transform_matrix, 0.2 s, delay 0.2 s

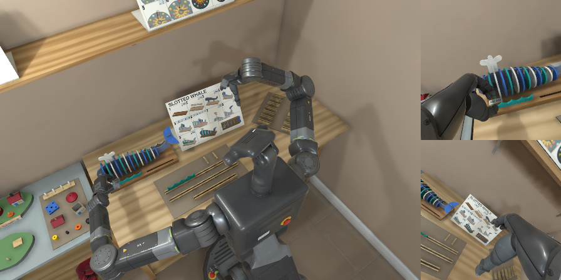R 408 -157 517, 0 0 -100, 100 0 0, 96, tips 15 -12 123, 21 106 124, 4 106 125, -13 107 122, -28 104 102. L 548 434 143, 30 -40 -87, -95 -10 -29, 19, tips 15 -30 125, 24 -64 126, 7 -64 125, -10 -40 66, -21 -39 60. Base. Camera -329 355 1360, 54 -30 -79, -53 -85 -4
right matrix: 0.002 1.000 0.002 0.408 1.000 -0.002 -0.001 -0.157 -0.001 0.002 -1.000 0.517; gripper: 0.096; thumb: 0.015 -0.012 0.123; index: 0.021 0.106 0.124; middle: 0.004 0.106 0.125; ring: -0.013 0.107 0.122; little: -0.028 0.104 0.102
left matrix: -0.031 -0.953 0.301 0.548 -0.913 -0.095 -0.396 0.434 0.406 -0.287 -0.868 0.143; gripper: 0.019; thumb: 0.015 -0.030 0.125; index: 0.024 -0.064 0.126; middle: 0.007 -0.064 0.125; ring: -0.010 -0.040 0.066; little: -0.021 -0.039 0.060
base: 0.000 0.000 0.000

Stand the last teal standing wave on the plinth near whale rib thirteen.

right matrix: 0.002 1.000 0.002 0.408 1.000 -0.002 0.000 -0.156 0.000 0.002 -1.000 0.517
left matrix: -0.022 -0.962 0.271 0.527 -0.940 -0.073 -0.334 0.372 0.341 -0.262 -0.903 0.155; ring: -0.010 -0.040 0.065; little: -0.021 -0.039 0.059
